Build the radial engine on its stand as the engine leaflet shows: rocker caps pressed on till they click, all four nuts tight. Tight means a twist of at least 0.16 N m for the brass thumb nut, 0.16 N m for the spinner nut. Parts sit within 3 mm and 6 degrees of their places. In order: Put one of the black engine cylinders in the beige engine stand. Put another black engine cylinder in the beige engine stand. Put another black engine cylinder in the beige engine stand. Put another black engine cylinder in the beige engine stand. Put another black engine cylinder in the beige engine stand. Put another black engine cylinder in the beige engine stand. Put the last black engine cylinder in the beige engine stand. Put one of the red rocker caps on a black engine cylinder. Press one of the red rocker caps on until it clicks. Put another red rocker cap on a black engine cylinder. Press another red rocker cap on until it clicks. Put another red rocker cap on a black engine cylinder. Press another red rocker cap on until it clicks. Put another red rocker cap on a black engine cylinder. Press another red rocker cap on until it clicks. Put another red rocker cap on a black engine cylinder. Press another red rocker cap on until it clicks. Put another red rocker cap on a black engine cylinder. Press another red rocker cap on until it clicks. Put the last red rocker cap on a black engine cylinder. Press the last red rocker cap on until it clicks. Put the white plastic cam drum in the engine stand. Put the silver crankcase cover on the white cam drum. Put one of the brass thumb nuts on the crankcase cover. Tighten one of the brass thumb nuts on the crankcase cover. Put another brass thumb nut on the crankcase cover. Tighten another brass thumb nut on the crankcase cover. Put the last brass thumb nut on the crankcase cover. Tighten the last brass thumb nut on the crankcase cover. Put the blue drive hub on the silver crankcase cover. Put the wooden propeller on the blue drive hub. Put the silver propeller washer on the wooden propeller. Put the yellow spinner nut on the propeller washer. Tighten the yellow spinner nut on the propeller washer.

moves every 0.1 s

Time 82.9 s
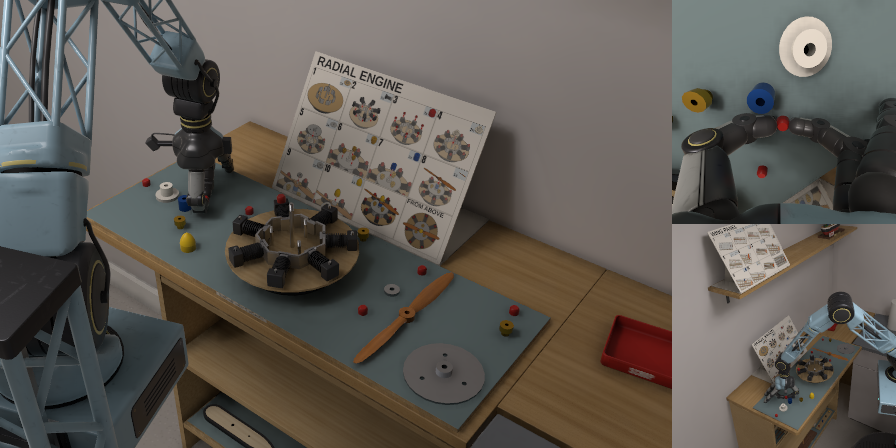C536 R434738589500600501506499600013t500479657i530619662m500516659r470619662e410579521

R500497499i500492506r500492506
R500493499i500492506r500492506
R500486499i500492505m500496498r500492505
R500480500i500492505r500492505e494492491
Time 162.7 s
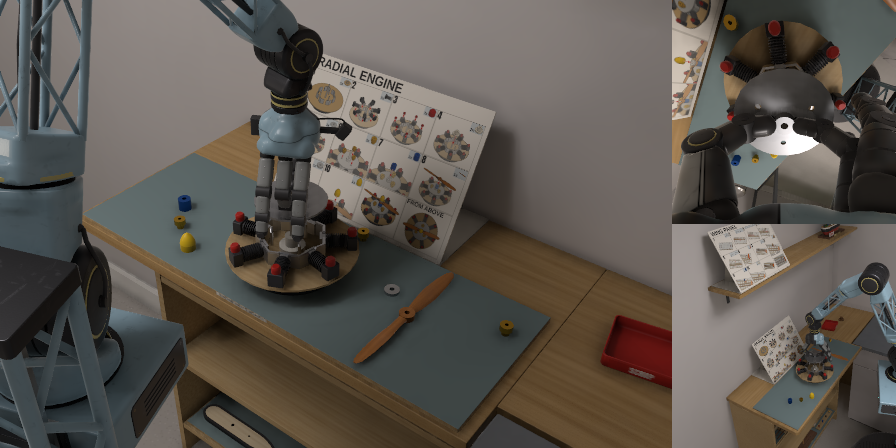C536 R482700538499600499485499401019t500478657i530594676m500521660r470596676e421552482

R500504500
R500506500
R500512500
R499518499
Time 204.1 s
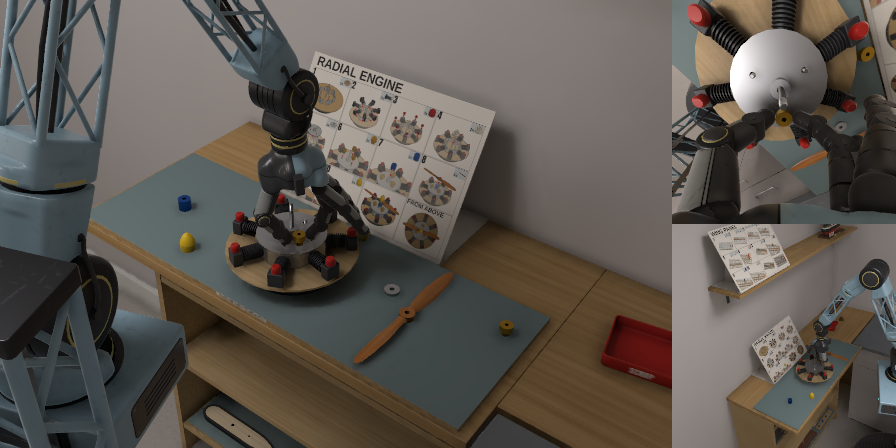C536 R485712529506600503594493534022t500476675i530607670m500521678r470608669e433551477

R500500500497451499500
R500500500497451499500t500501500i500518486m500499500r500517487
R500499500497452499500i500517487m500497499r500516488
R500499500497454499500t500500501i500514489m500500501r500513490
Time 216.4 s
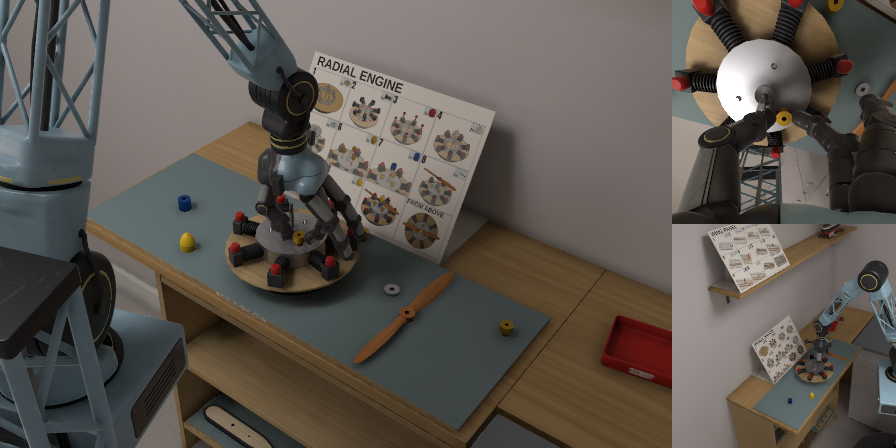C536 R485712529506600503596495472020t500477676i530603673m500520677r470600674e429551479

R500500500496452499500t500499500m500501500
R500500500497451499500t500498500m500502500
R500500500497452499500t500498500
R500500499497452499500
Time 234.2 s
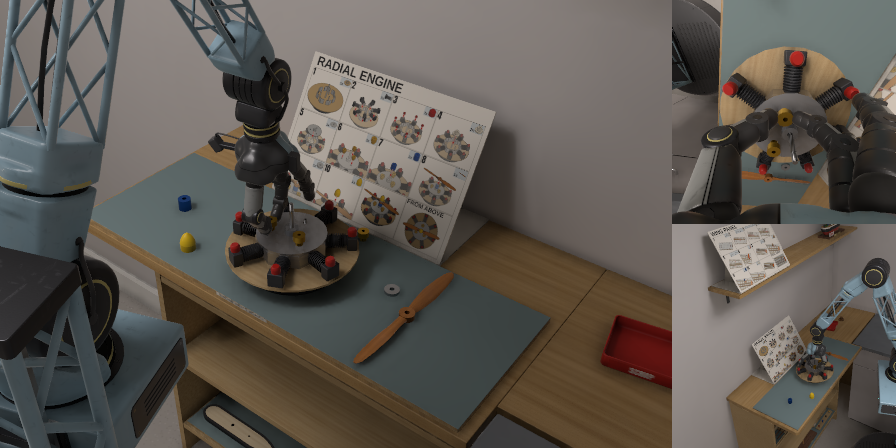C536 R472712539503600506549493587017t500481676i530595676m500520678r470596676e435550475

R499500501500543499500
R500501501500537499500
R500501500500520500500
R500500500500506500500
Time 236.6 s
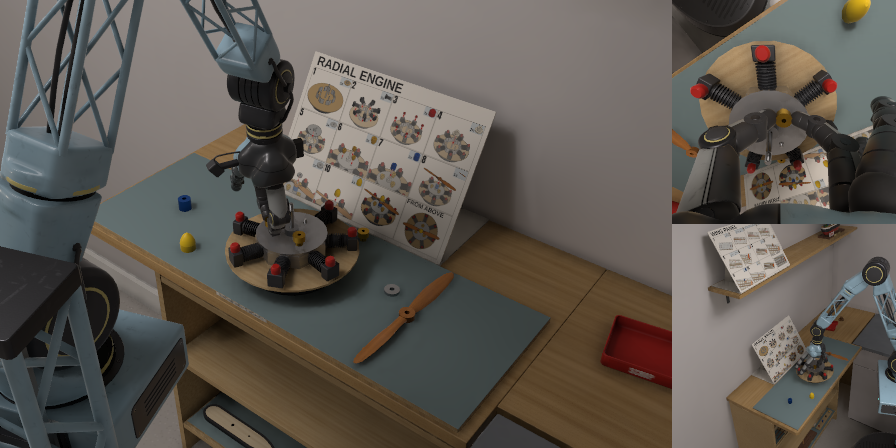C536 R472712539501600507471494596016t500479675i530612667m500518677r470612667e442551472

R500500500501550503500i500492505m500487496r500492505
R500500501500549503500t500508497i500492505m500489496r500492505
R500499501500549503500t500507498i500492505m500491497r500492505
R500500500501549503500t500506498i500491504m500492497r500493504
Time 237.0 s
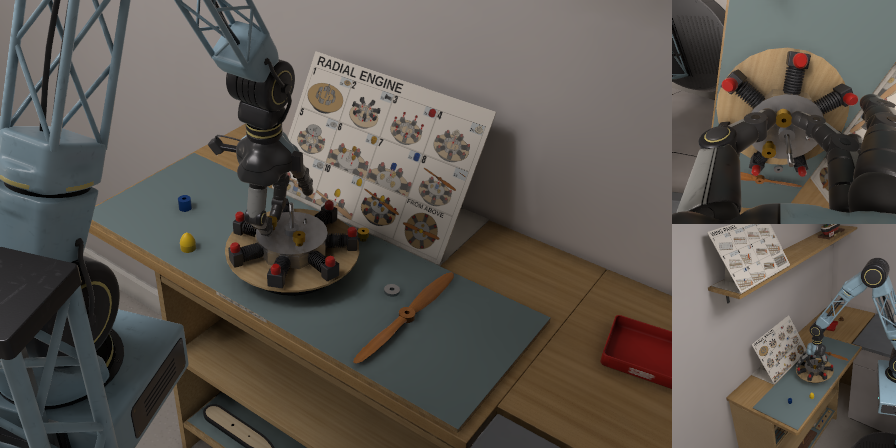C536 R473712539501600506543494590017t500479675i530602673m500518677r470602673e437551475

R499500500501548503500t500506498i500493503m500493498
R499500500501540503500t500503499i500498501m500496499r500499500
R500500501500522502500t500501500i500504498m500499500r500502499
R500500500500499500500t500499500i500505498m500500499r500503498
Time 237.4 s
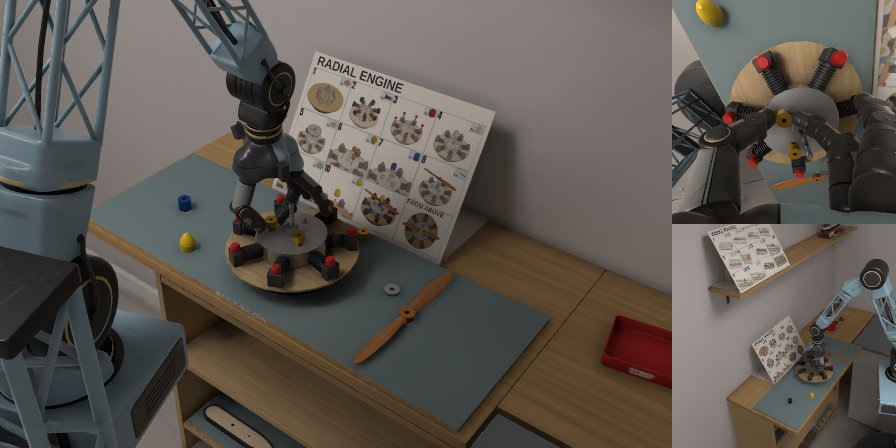C536 R472712539501600507584495554018t500478676i530597675m500519677r470599675e433551477

R500500500500473498500m500500499
R500500500499456497500t500499500m500501500
R500500500499451497500t500499500m500501500
R500500500499451497500t500498499m500502500
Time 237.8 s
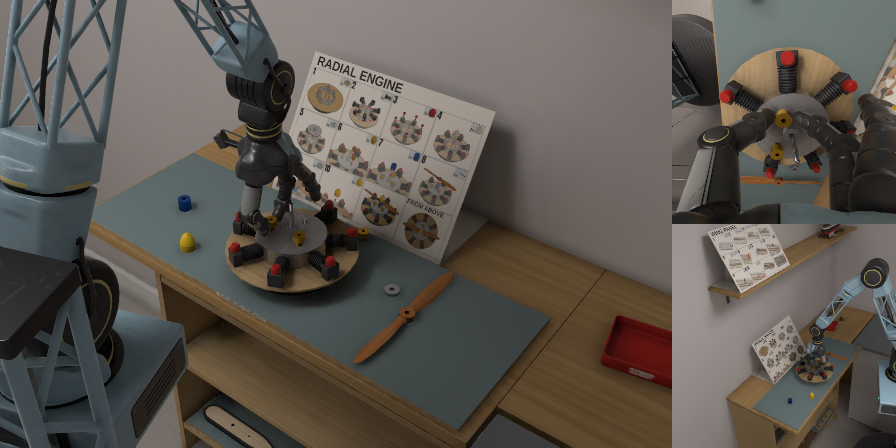C536 R472712540501600507545494589021t500476676i530601673m500521677r470601673e437551475

R500500499500451497500
R500500500500451497500t500498499m500501500
R500500500499451497500t500502500i500524483m500498501r500524484
R500500500499452497500t500502500i500523484m500498500r500523484
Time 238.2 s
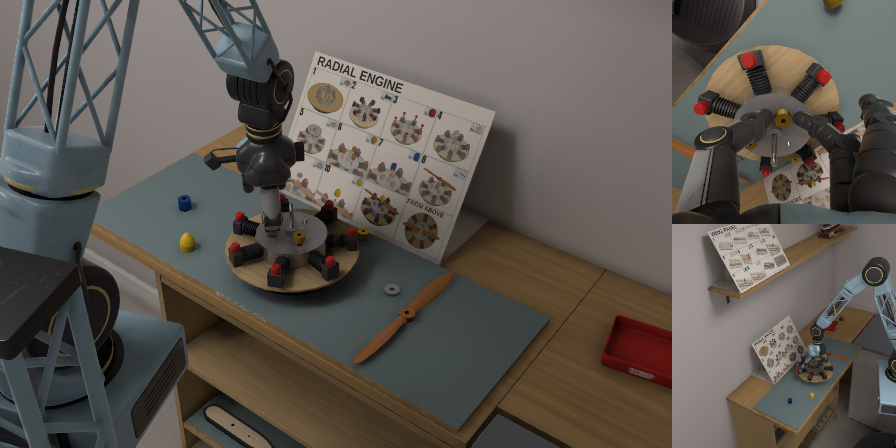C536 R472712540501600507474494596024t500475675i530606671m500522677r470606670e442551472

R501500500500458497500t500498501i500519486m500502501r500518486
R501500500500476498500t500498501m500499501
R500500500500499500500t500506498i500499501m500490497r500500501
R499500500500525502500t500515495i500493506m500477491r500496503
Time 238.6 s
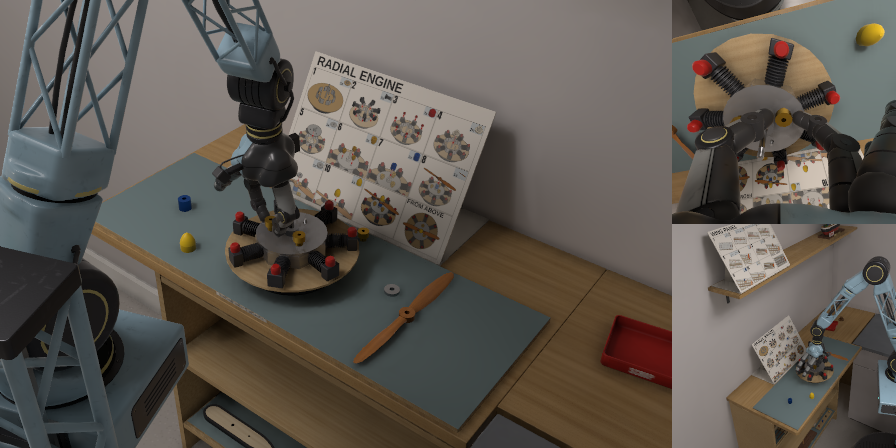C536 R472712540501600507441495581021t500475676i530624657m500519678r470624657e444551470

R500500500501542503500t500501500i500501499m500501500r500501500
R500499500501549503500t500501500i500501499m500496499r500501499
R500499500501549503500t500504499i500496503m500490497r500495504
R499500500500549503500t500508498i500492506m500485495r500491508
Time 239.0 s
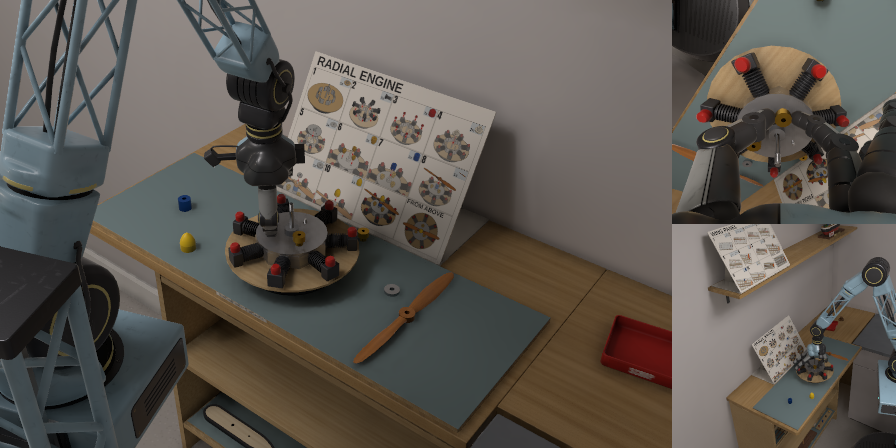C536 R473712540501600507504493600018t500477675i530622659m500518677r470620661e440551473

R499500500500549504500i500492506m500487495r500493506
R499500499501549503500t500507498i500492506m500489496r500496503
R499500499501548503500t500505498i500492505m500491497r500496503
R499499500501544503500t500503499i500492505m500493498
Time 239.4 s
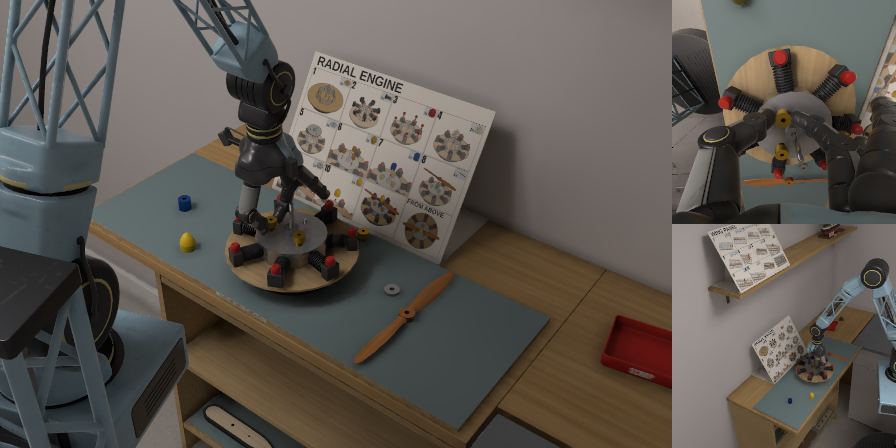C536 R473712539501600507569494572017t500478675i530611667m500518678r470611668e435551476

R499500500500527502500t500502499i500492505m500494498
R499500500i500493504m500495498r500501499
Rt500502500i500497502r500503498
Ri500501499m500495499r500504497
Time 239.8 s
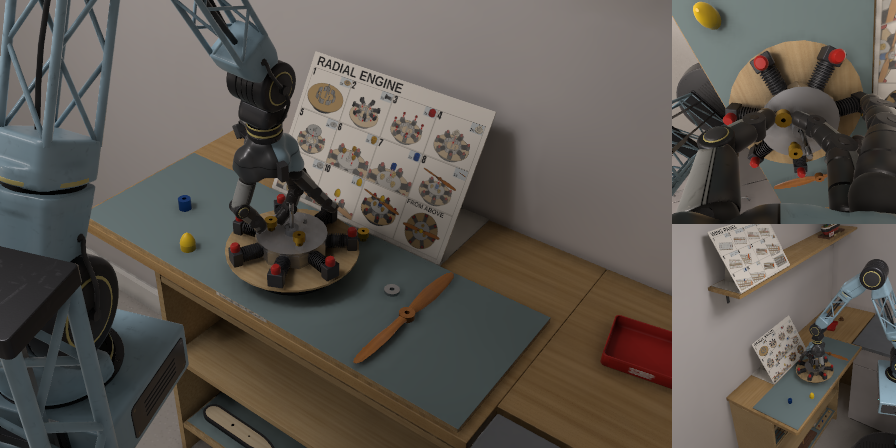C536 R473712539501600507585495553018t500477675i530603672m500518678r470609669e433551477

Rt500501500i500502499m500496499r500503498
Ri500501500m500499500r500499500
R499500500500494500500t500500499i500499501m500500499r500498501
R499500500500476498500t500499500m500501500
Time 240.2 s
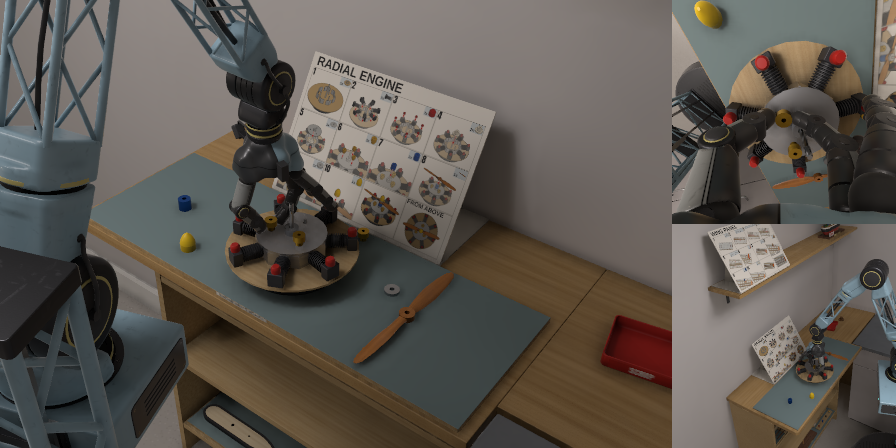C536 R472712540501600507583495556019t500477676i530605671m500520678r470609669e433551477

R500500500500459497500t500498500r500497502
R500500500499452497500t500498500m500501500
R500500500499451497500t500497500m500502500r500497502
R500500500499451497500r500499501
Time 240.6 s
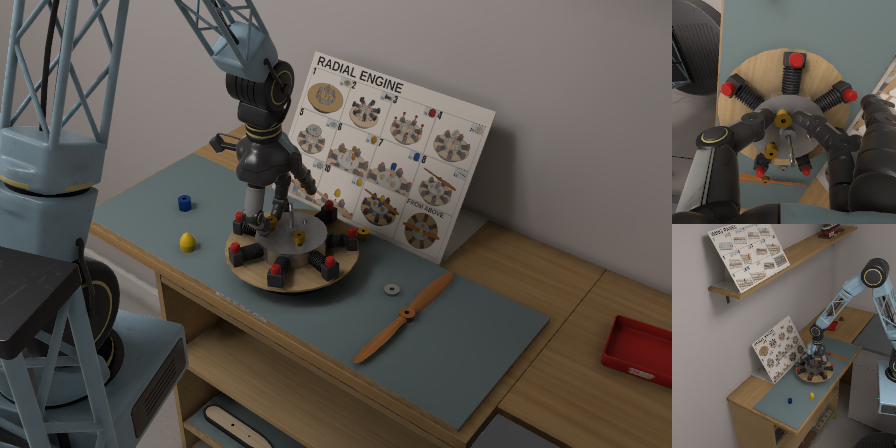C536 R472712540501600507532493595023t500475676i530604672m500521678r470607671e437551474

R500500499500451497500i500501499r500501500
R501500500500451497500t500503500i500521485m500498500r500518486
R501500500499452497500t500502500m500497499
R500500500499455497500t500508498i500512492m500487496r500512491
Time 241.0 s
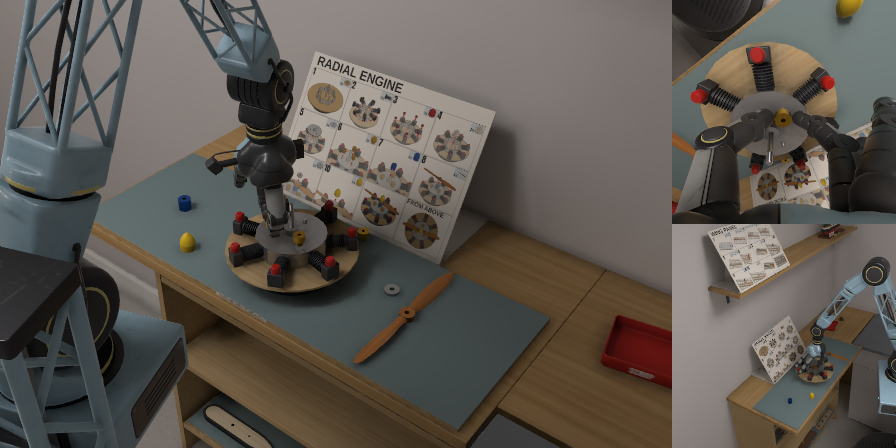C536 R472712540501600507461494592022t500475676i530620661m500521678r470617663e443551471

R500500500500472498500t500502500i500505495m500499500r500507493
R500500500500494500500t500502499i500501499m500497499r500504497
R500500500500520501500t500506498i500499500m500490496r500497502
R500500500500540503500t500509497i500496503m500484494r500492506
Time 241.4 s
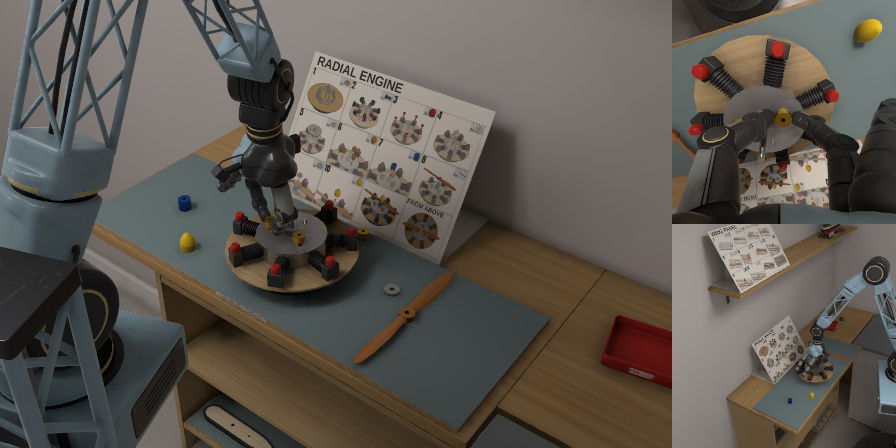C536 R473712540501600507449495586018t500477675i530620661m500518677r470623658e444551471

R499499500501549503500i500493505m500486495
R500499499501550503500t500509497i500494504r500492506
R499499499501549503500i500497502m500488496r500492505
R499500500501548503500t500507498m500489496r500492505
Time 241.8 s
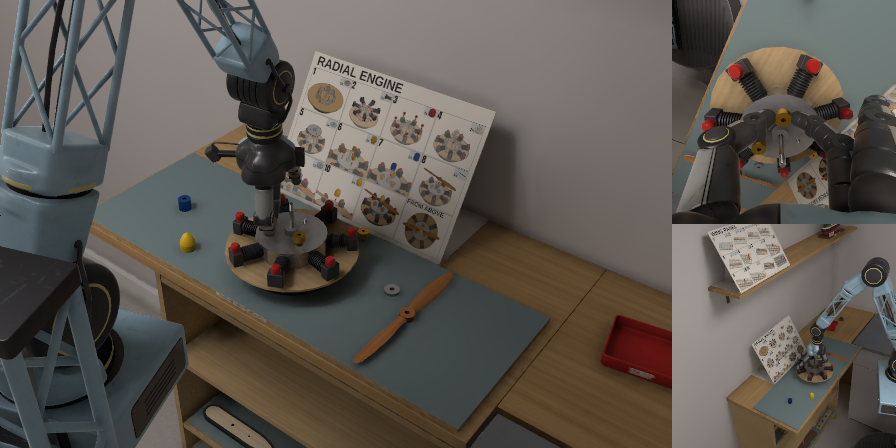C536 R473712539501600507519493598016t500478675i530606671m500518677r470612666e439551474

R499499500501548503500t500505499i500502499m500490497r500492505
R499499500500549504500m500491497r500493504
R499500500500547504500t500504499i500502499m500493498
R499500500500530502500t500501499i500499500m500497499r500501499
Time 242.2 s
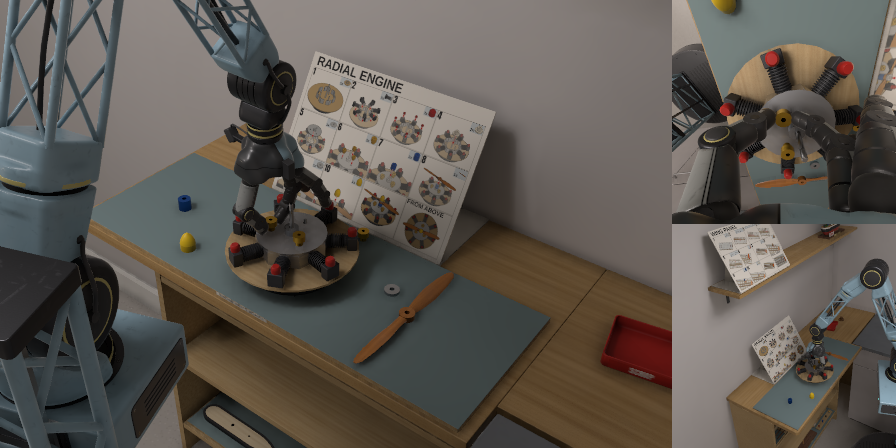C536 R473712539501600507578495562017t500478675i530608671m500518678r470603671e434551476

R499499500500508500500t500500499i500498501m500500499r500505497
R499500500500482498500t500499500m500500499
R500500500500462497500t500499500m500500499
R500500500499452497500t500498500
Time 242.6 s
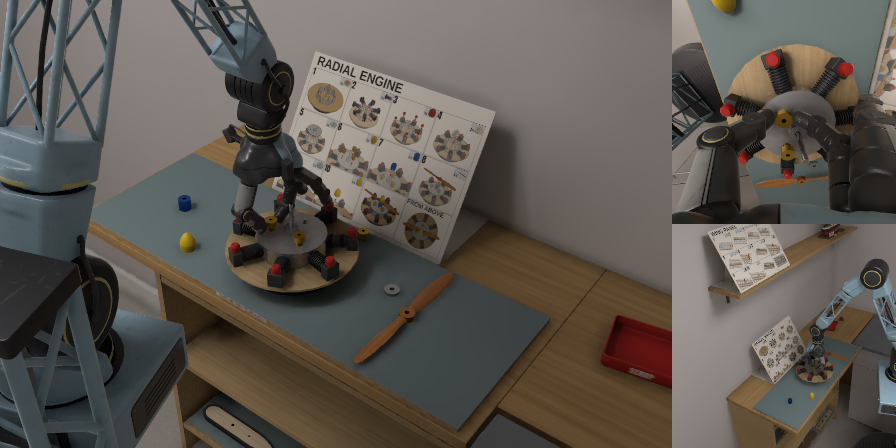C536 R472712540502600507566494575020t500477675i530602674m500520677r470608669e435551476

R500500500499451497500t500498500m500501500
R500500500499451497500t500498500m500501500
R500500500500451497500
R500499500500451497500t500501501i500523482m500500501r500517488
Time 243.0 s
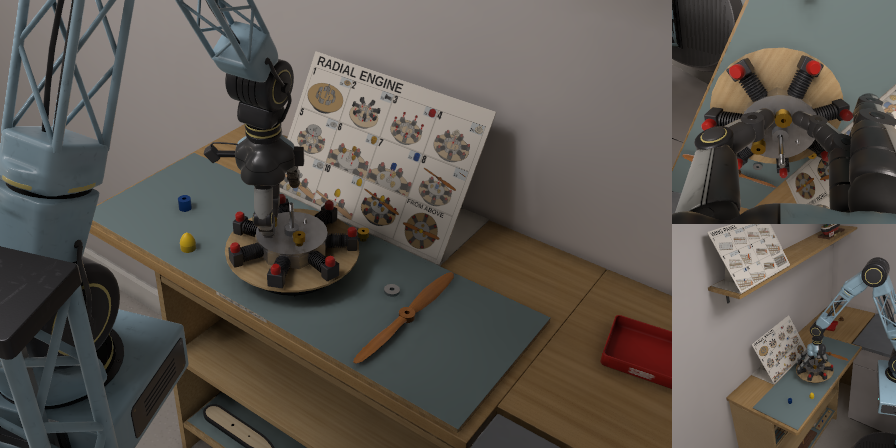C536 R472712540501600507499493600023t500475675i530601674m500521677r470608668e440551473

R500500500499452497500t500499500m500500501
R500500500499453497500t500506498i500518486m500491497r500509493
R501500500500468498500t500515495i500506495m500478491r500495504
R501500499500489499500t500519493i500498501m500474488
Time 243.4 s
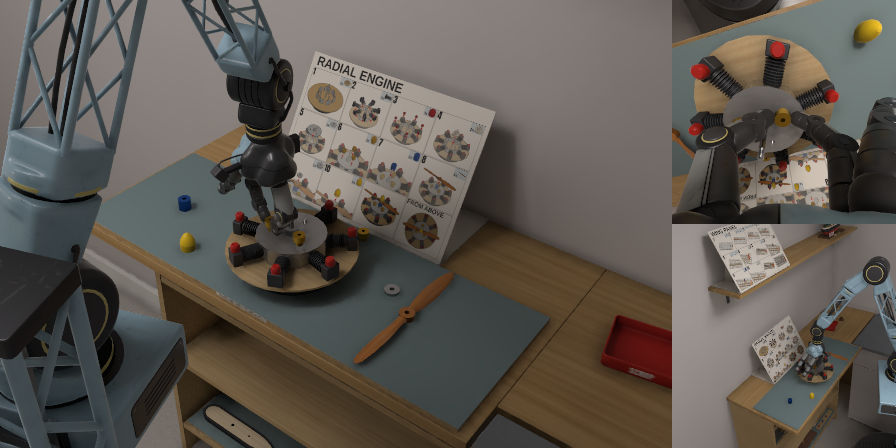C536 R472712540501600507440495580017t500477675i530617663m500517677r470621660e444551470

R500500500500515501500t500512496i500495504m500482493r500492506
R500499500500537503500t500510497i500495504m500483494r500492506
R500499500501548503500t500509497i500497502m500485494r500492505
R500500500501550503500t500508497m500486495r500492505
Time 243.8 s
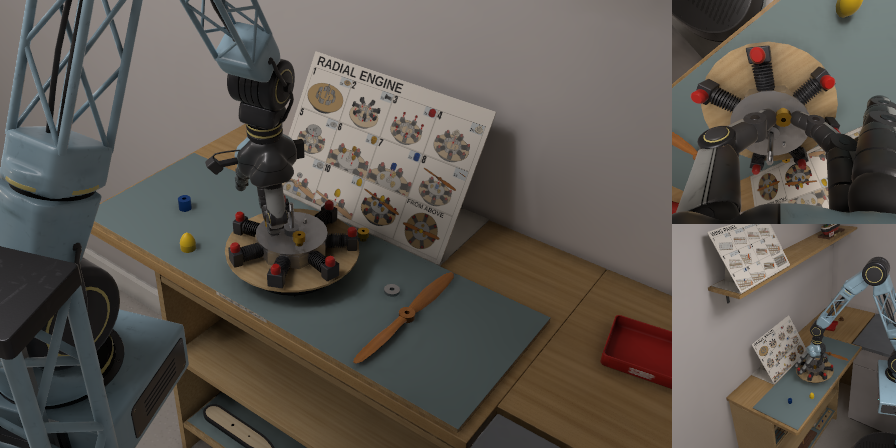C536 R473712539501600507478494597016t500478675i530610669m500518677r470611667e441551472

R499500500501549503500t500506498m500489496r500492505
R500500500501549504500i500498501m500490496r500492505
R499500500501549504500t500505499i500497502m500491497r500492505
R499500500500548503500i500496502r500492504
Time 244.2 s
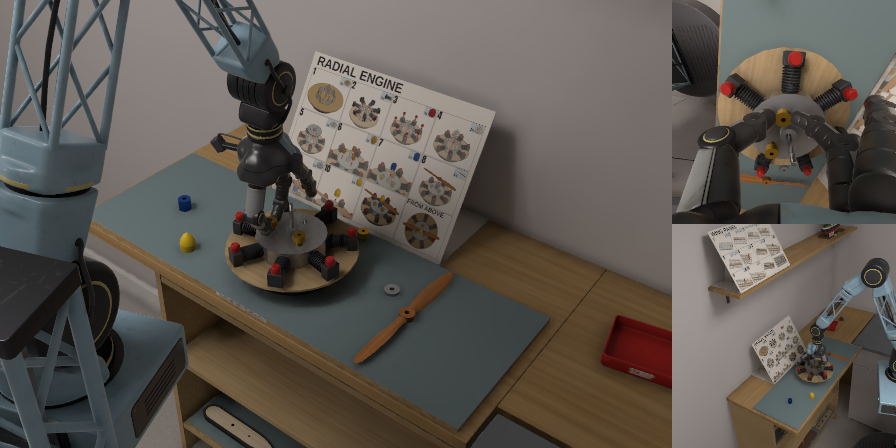C536 R473712539501600507549493587017t500478675i530607671m500518677r470601673e437551475

R499500500500547503500
R499500500500534502500t500504498m500492497
R499500500500515501500t500504499i500496502m500493498r500497501
R499500500500503500500t500503499i500495502m500494498r500498501
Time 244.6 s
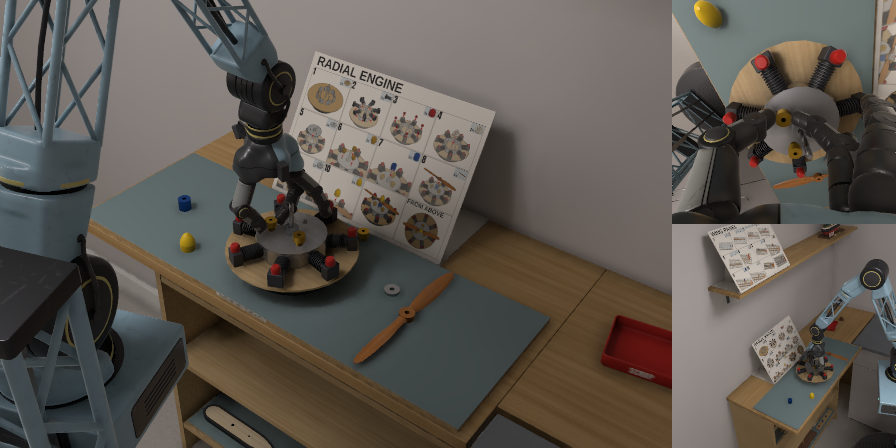C536 R473712539501600507584495553017t500478675i530603672m500518677r470596676e433551477

Rr500499500
Rt500503499i500497501m500494498r500501500
Rt500501499i500501500m500497499r500501500
R499500500500498500500t500499500i500503499m500499500
R499500500500483499500m500501500r500499500
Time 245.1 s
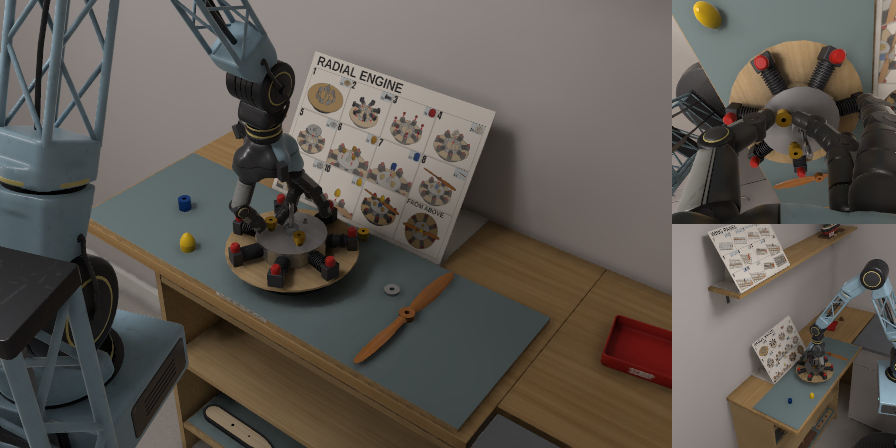C536 R473712539501600507584495554019t500477675i530601674m500519678r470596676e433551477

R499500500500464498500t500499500
R500500500499453497500t500499500m500501500
R501500500499451497500t500497500m500501499
R500500500499451497500
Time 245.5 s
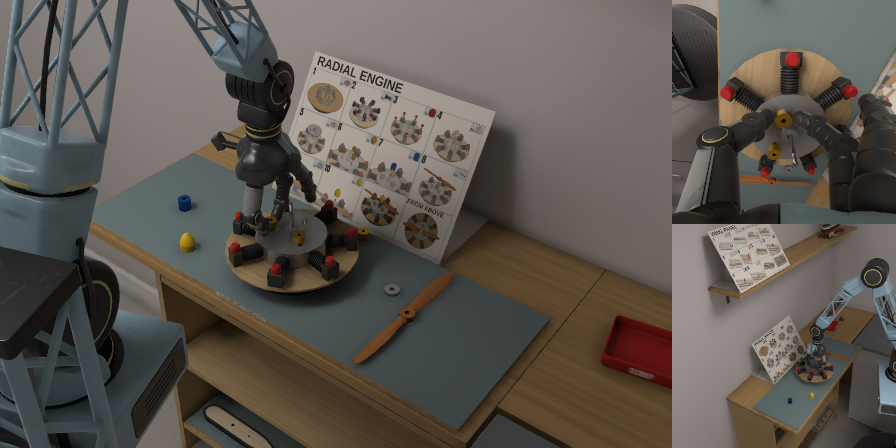C536 R472712540501600507538493592022t500476675i530602673m500521678r470595676e437551474

R500500500500452497500m500501500
R500500500500452497500t500500501i500523483r500530481
R500500500499451497500m500502501
R501500500499451497500t500505499i500516488m500493498r500521486
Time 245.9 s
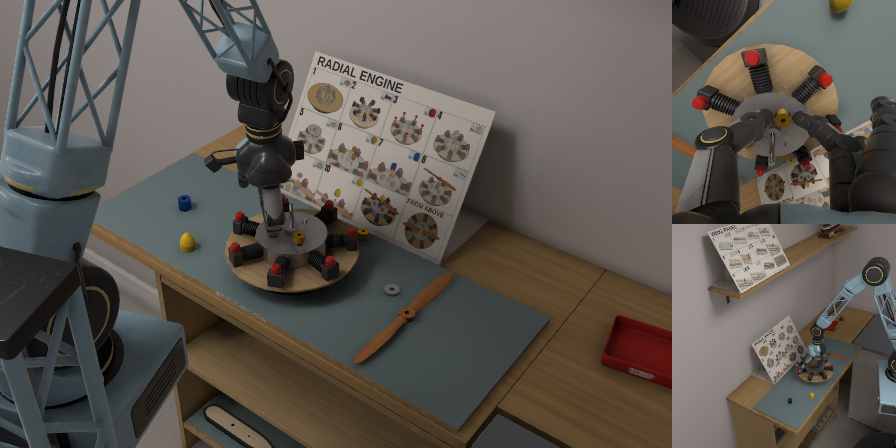C536 R472712540501600507467494594024t500474676i530618662m500522678r470617663e442551472

R501500500500465498500t500501500i500507494m500499501r500507494
R500500499500485499500t500503499i500503498m500498499
R499500500500510500500t500508497i500497503m500489496r500498501
R499500500500533502500t500513495i500493506m500481492r500494505
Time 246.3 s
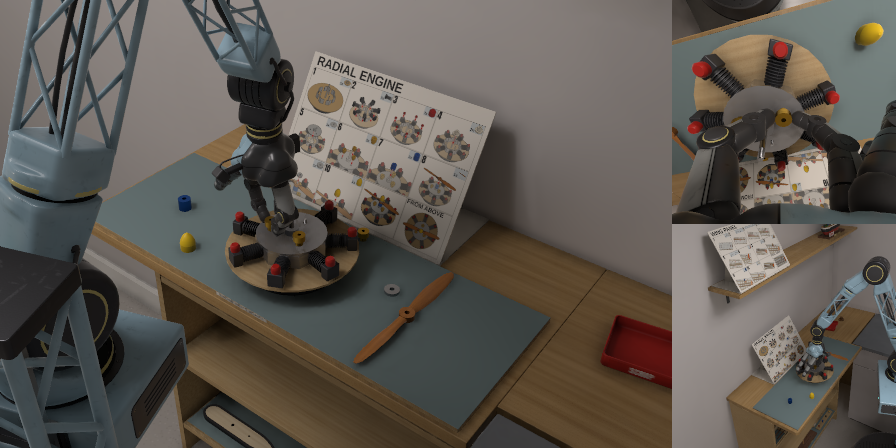C536 R472712539501600507444495583018t500477675i530624657m500519677r470622659e444551471

R500500500501546503500t500512496i500493506m500484494r500491507
R500499500501549503500i500492506r500493505
R500499500501549503500i500492506r500495504
R500499500501549503500t500510497i500492506m500486495
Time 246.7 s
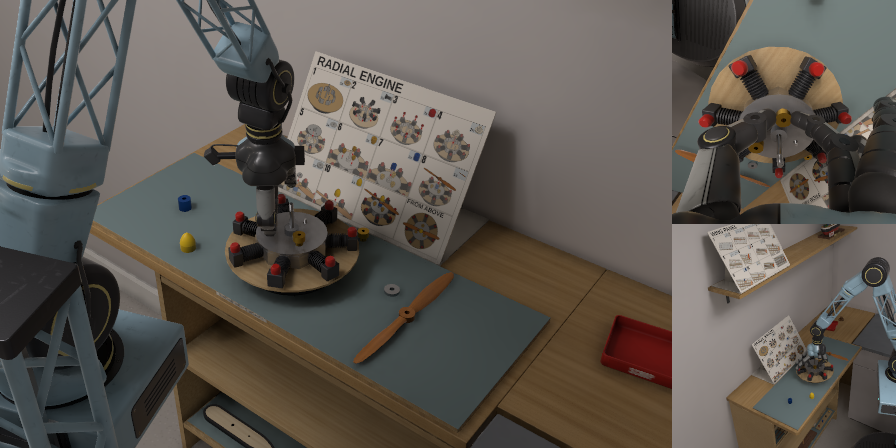C536 R472712539501600507511493599016t500479675i530614666m500518677r470608670e439551473

R500499500501549504500t500509498i500492505m500488496r500500499
R499499500501549504500t500508498i500492505
R500499500500549503500t500507498i500492505m500490496r500498501
R500500500500537502500t500503499i500499501m500495498r500500501
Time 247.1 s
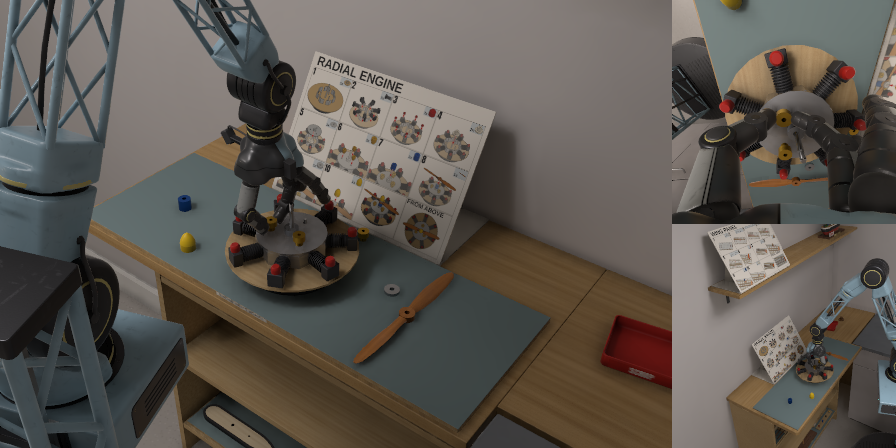C536 R473712539501600507574495567016t500479675i530605672m500518677r470607670e434551476

R499500500500517501500t500500499i500505497m500499500
R500499500500493499500t500499500m500501500r500501500
R500500500500469498500
R500500500499455497500t500499500
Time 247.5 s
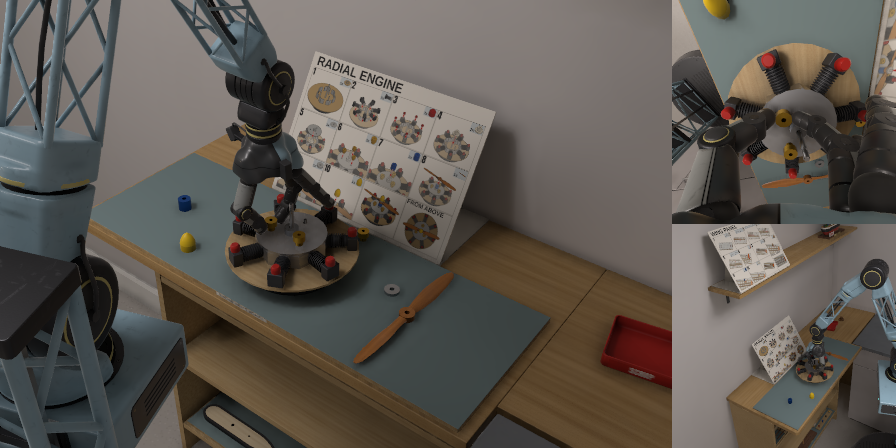C536 R472712540501600507571494570020t500477675i530609669m500520678r470608670e434551476

R500500500499451497500t500499500m500501500
R500500500499450497500t500498500
R500500500500451497500m500501499
R501500500500451497500i500511492m500501500r500510493
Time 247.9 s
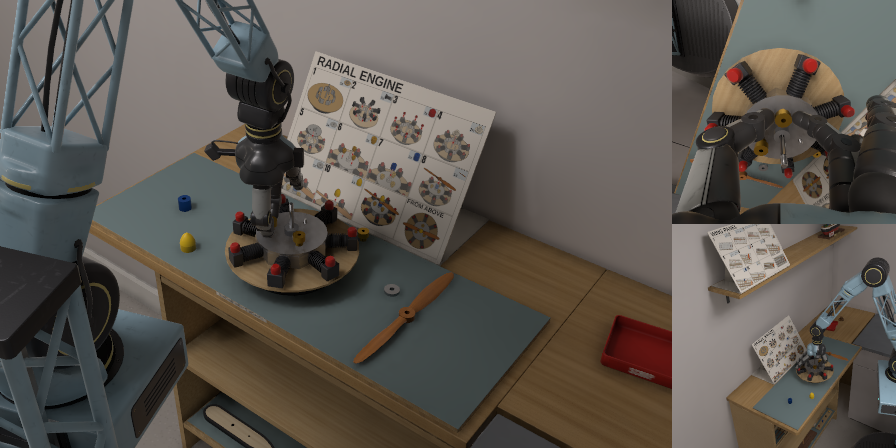C536 R472712540501600507507493600022t500475676i530609669m500521677r470607671e439551473

R500500500499452497500t500501500i500515488m500499500r500517486
R500500500499452497500t500506498i500510492m500491498r500514489
R500500500500461497500t500502500i500507494m500499501r500511491
R500500500500480499500t500504499i500502498m500496499r500507494
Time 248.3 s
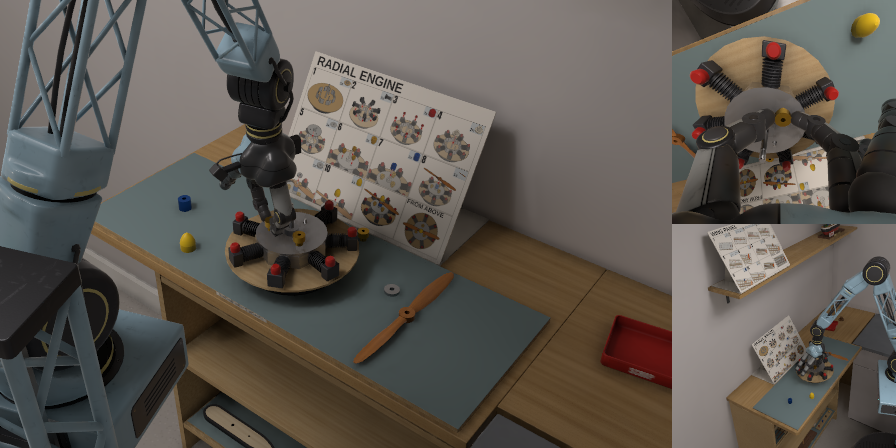C536 R472712540501600507443495582019t500477675i530623659m500519677r470620661e444551470

R500500500500504500500t500508497i500495504m500488495r500500499
R500500500500529502500t500510496i500493506m500484493r500493506
R500499500501544503500t500509497i500492506m500487495r500492506
R500499500501549503500t500509497i500492506m500486495r500492506
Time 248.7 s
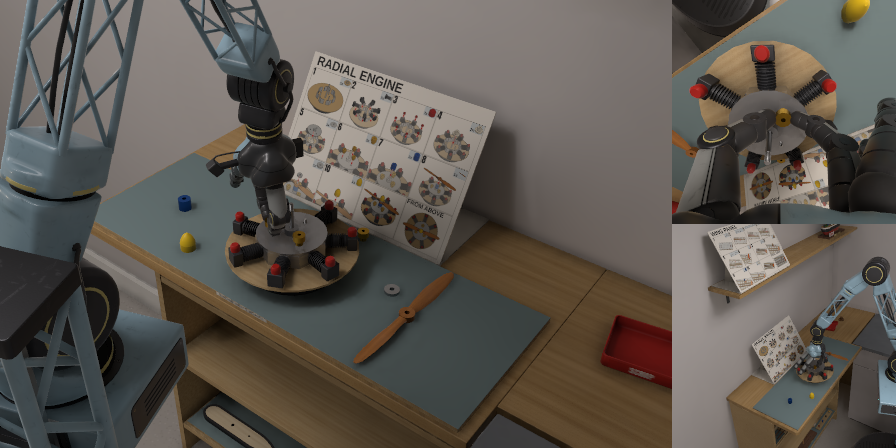C536 R472712540501600507471494596016t500478675i530617663m500518677r470618663e442551472

R500499500501550503500i500492506r500492506
R500499500501549504500i500492505r500492505
R500499500501549504500i500492505m500487495r500492505
R499499500500549503500t500508498i500492505r500492505
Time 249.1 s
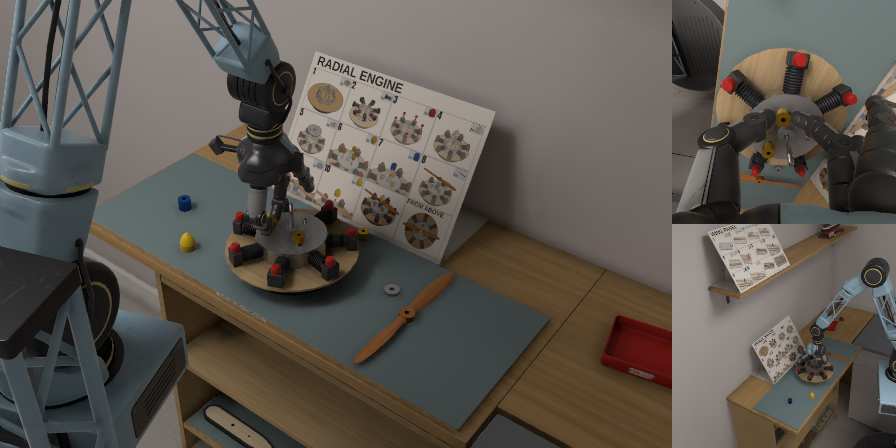C536 R473712539501600507543493590016t500478675i530607670m500518677r470607670e437551474

R499499500500548503500i500492505m500488496r500492505
R499499500501541503500t500507498i500493504m500489496r500493504
R499499500501523501500t500506498i500496502m500490496r500496502
Rt500505498m500491497
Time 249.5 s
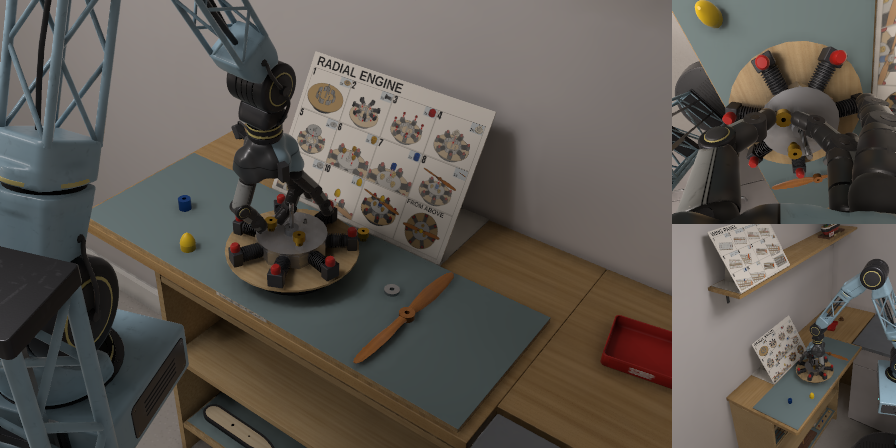C536 R473712539501600507584495553017t500478675i530599675m500518677r470599675e433551477

Rt500504499i500498500m500492498r500498500
Rm500493498r500498501
Rt500502499m500496498r500499500
R499500500500498500500t500501500i500502500m500499500r500501500
R500500500499490500500t500499500m500500499
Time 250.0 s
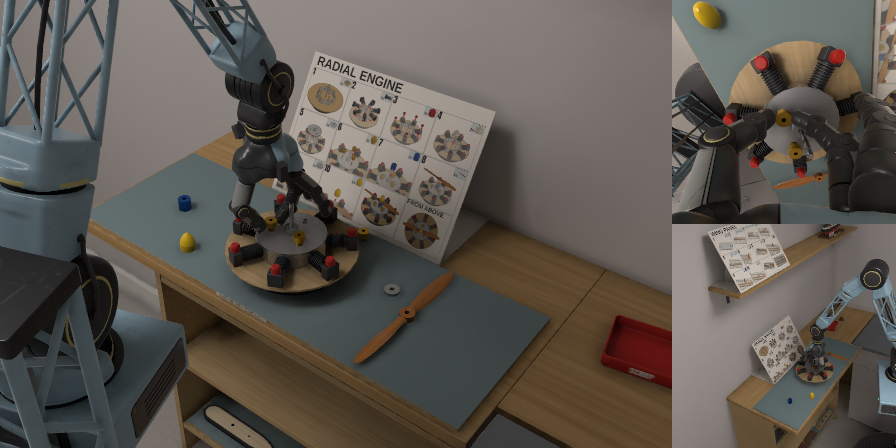C536 R472712539502600507584495554018t500478675i530598675m500519678r470598675e433551477

R500500500499472499500m500500499
R500500500499457497500t500499500m500500499
R500500499500452497500t500499500m500501500
R500500500500451497500t500498499m500501500
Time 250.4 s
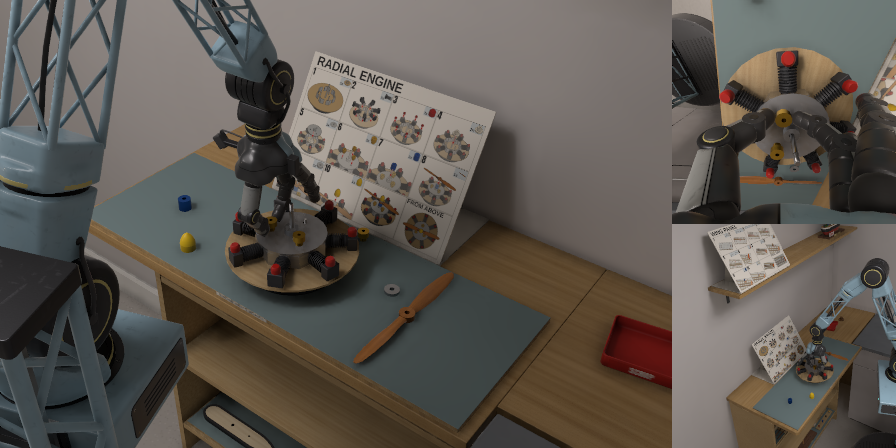C536 R472712539501600507545493589021t500476676i530599675m500521677r470599675e437551475

R501500500499451497500m500501500
R500500500499451497500t500499500
R500500500499452497500t500503501i500526482m500499501r500526482
R500500500500452497500t500504499i500524484m500493498r500524484
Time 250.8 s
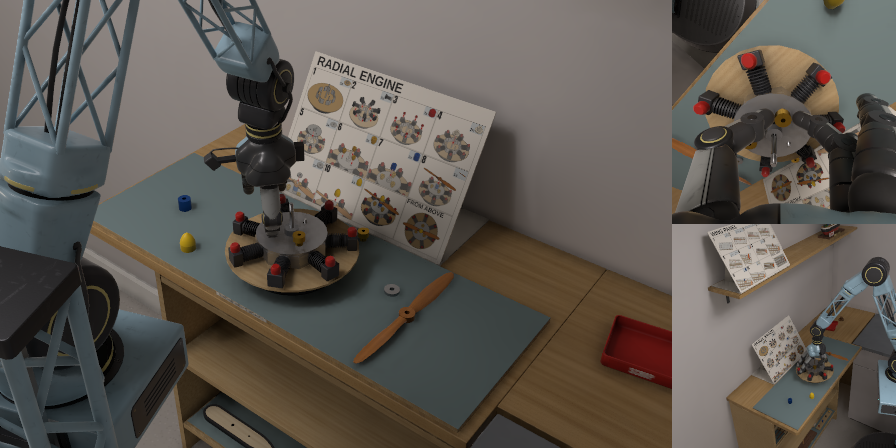C536 R472712539501600507474494596023t500475675i530604672m500521677r470604672e442551472

R500500500500458497500t500512496i500513491m500481493r500513491
R500500500500476498500t500517493i500498502m500473488r500497502
R500500500500499500500t500510496i500490507m500484493r500492506
R500499500500524502500t500509497i500492505m500486495r500492506
